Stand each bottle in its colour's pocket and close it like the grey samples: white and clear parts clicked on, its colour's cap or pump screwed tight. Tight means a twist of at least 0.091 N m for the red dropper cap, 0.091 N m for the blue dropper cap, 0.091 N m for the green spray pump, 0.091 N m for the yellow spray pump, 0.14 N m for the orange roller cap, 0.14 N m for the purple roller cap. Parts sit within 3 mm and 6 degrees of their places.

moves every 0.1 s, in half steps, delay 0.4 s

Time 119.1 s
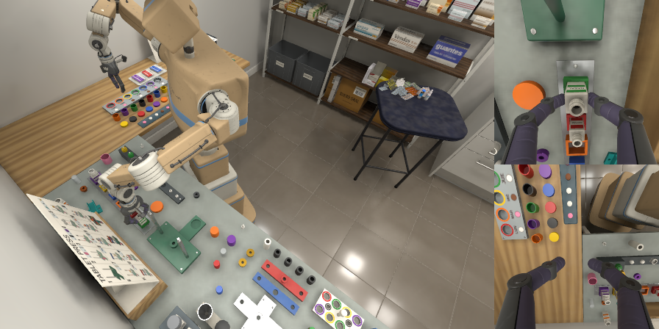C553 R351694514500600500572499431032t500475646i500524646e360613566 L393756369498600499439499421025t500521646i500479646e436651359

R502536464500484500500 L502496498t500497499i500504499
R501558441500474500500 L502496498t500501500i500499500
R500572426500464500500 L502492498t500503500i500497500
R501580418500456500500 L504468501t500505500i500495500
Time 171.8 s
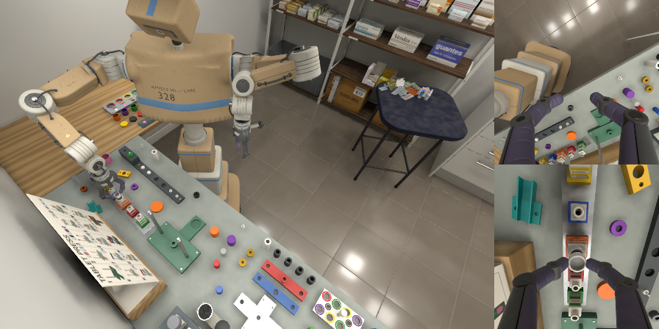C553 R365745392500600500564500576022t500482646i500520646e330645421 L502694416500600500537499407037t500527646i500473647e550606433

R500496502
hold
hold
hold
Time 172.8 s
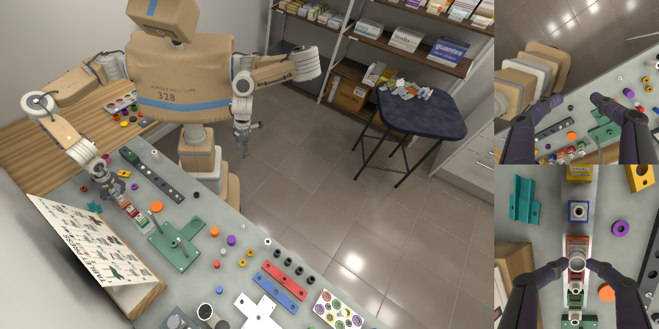C553 R365747392500600500564500576022t500482646i500520646e330647420 L502694416500600500537500407037t500527646i500473647e550606433

R500500502t500502499i500496499
R499498504t500499500i500501500
Rt500497500i500503500
R500496502t500495500i500505500
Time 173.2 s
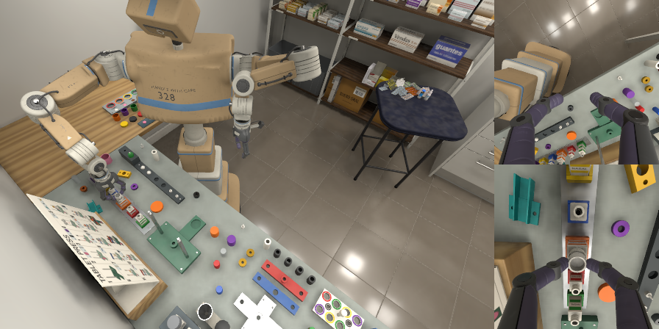C553 R365747392500600500564500576022t500482646i500520646e330647420 L502694416500600500537499407037t500527646i500473647e550606433

R502482502
R503466503t500496500i500502500
R503472503i500501500
R502486502
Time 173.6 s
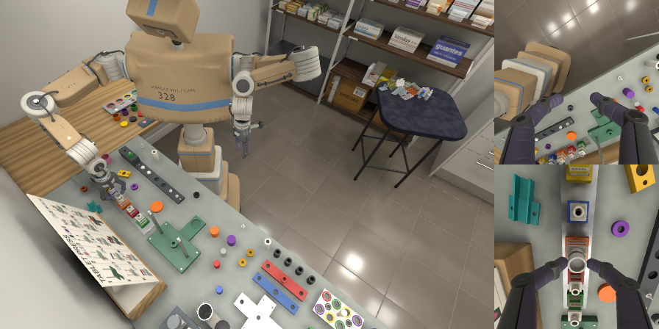C553 R365747392500600500564500576026t500479646i500522646e330647420 L502694416500600500537500407037t500527646i500473647e550606433

Rt500499500
Rt500505500i500496500
hold
Rt500505500
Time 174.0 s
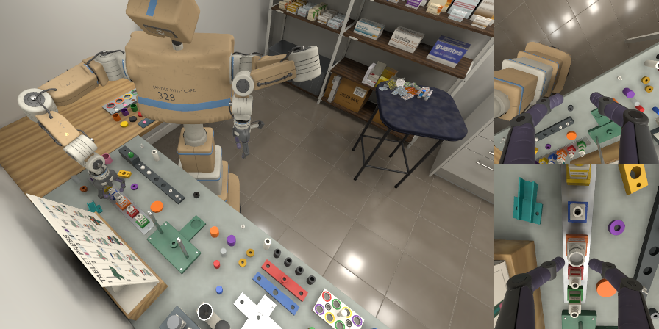C553 R365743392500600500564500576034t500475646i500525646e330645421 L502694416500600500537499407037t500527646i500473647e550606433

Rt500505500i500496500
Rt500505500i500496500
Rt500505500
Rt500505500i500496500
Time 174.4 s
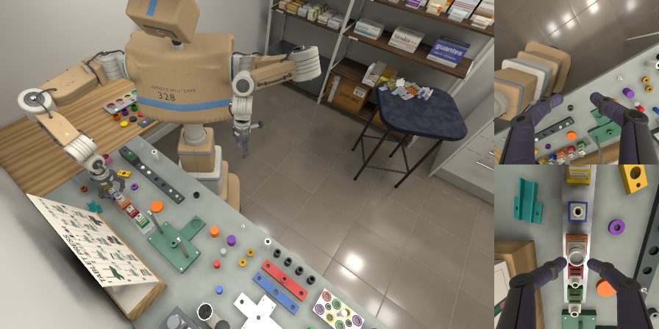C553 R365743392500600500564500576027t500479646i500522646e330644421 L502694416500600500537500407037t500527646i500473647e550606433

Rt500505500i500496500
Rt500505500i500496500
Rt500505500i500496500
Rt500505500i500496500
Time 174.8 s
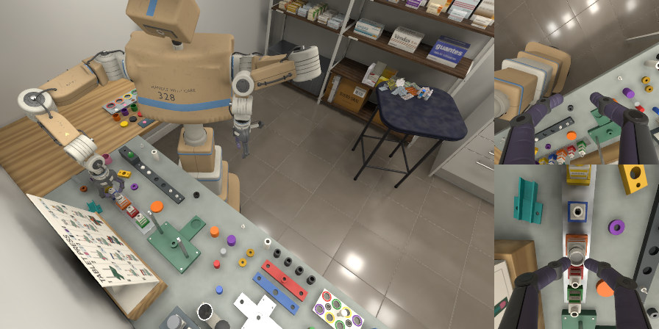C553 R365743392500600500564500576017t500484646i500518646e330644421 L502694416500600500537499407037t500527646i500473647e550606433

Rt500505500i500496500
Rt500504500i500496500
Rt500503500i500496500
Ri500496500
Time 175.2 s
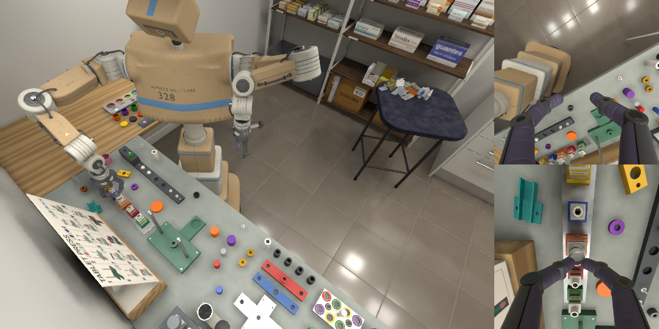C553 R365743392500600500564500576007t500490646i500514646e330644421 L502694416500600500537499407037t500527646i500473647e550606433

Ri500496500
Ri500495500
Rt500502499i500498499
Rt500504498i500494497
hold
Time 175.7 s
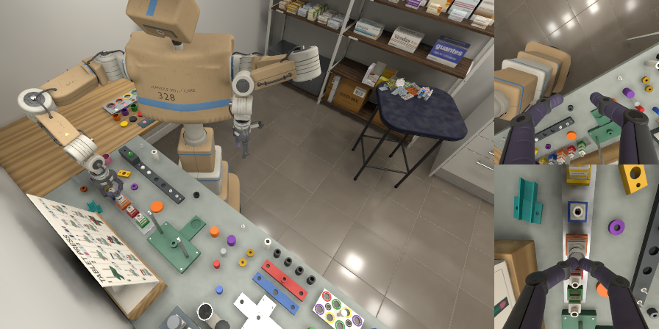C553 R365743392500600500564500576000t500495646i500509647e330644421 L502694416500600500537499407037t500527646i500473647e550606433

R502502502t500504498
R502508502i500495498
R500510502
R500510502
R500510502t500508496i500488495
R499512504t500514493i500479489
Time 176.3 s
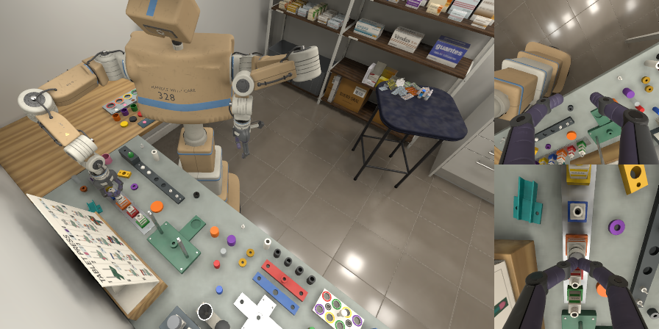C553 R365743392500600500564500576000t500495646i500508646e330645421 L502694416500600500537499407037t500527646i500473647e550606433

R497516503t500518490i500472484
R495518505
R495520505
R495524505
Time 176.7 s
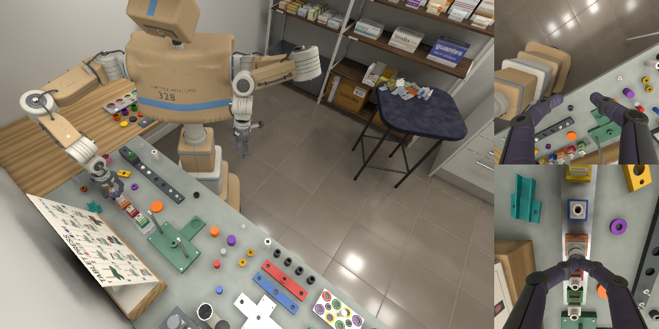C553 R366745392500600500564500577000t500497645i500508646e330646420 L503694416500600499537499407037t500527646i500473647e550606433

R495528505
R498498502
R495498503
Ri500473485
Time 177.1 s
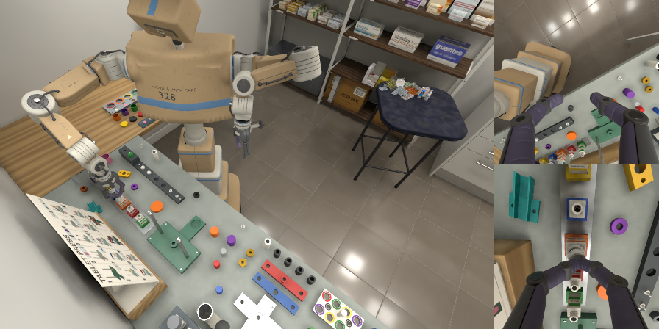C553 R366746392500600500564500577000t500498644i500508646e331647420 L503694417500600499537499407037t500527646i500473647e550606433

hold
R497502505
hold
R495502505
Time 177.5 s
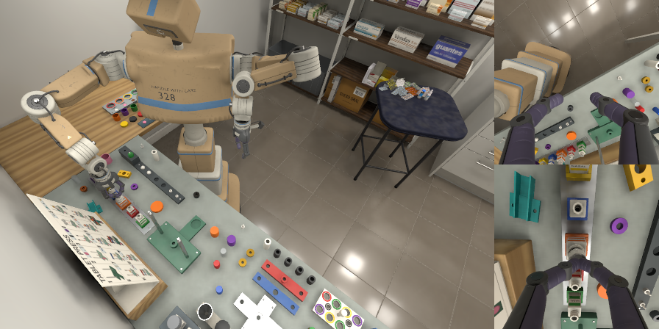C553 R366745392500600500564500577000t500498644i500508646e331647420 L502694416500600500537500407037t500527646i500473647e550606433

R492502507
R490504506
R490506506
R489506506
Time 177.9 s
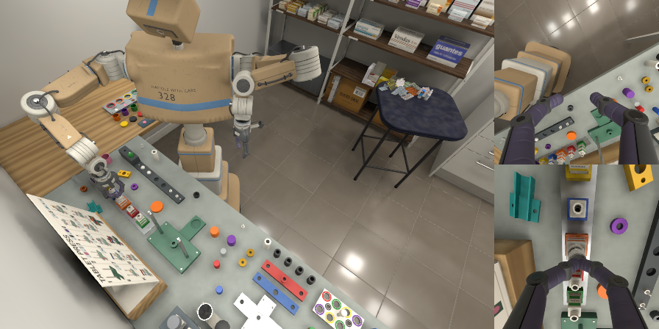C553 R366745392500600500564500577000t500498644i500508646e331647420 L503694416500600500537499407037t500527646i500473647e550606433

hold
R491506504
hold
hold
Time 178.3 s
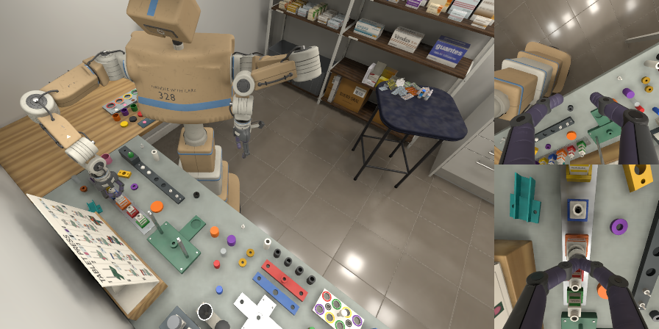C553 R366745392500600500564500576000t500498644i500508646e330646421 L503694416500600500537500407037t500527646i500473647e550606433

R495492503
R499482504500506502500
R502482502500538500500
R502488502500574500500
R499494504500596500500
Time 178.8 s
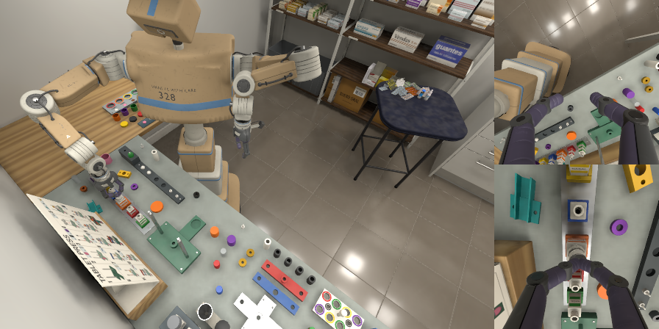C553 R365745392500600500564500577000t500498644i500508646e330646421 L503694416500600500537500407037t500527646i500473647e550606433

R499496504500592500500
R499498504500560500500
R500498502500524500500
Rt500514492i500476487
